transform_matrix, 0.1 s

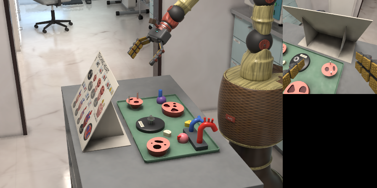R 621 -203 227, 77 1 -64, 1 -100 0, 132. Base. Camera 1688 1173 870, -56 -71 -42, -79 62 -1
matrix: 0.640 0.013 0.768 0.621 0.011 -1.000 0.007 -0.203 0.768 0.004 -0.640 0.227; gripper: 0.132
base: 0.000 0.000 0.000

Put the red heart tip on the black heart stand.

matrix: 0.640 0.012 0.768 0.620 0.012 -1.000 0.006 -0.203 0.768 0.005 -0.640 0.204
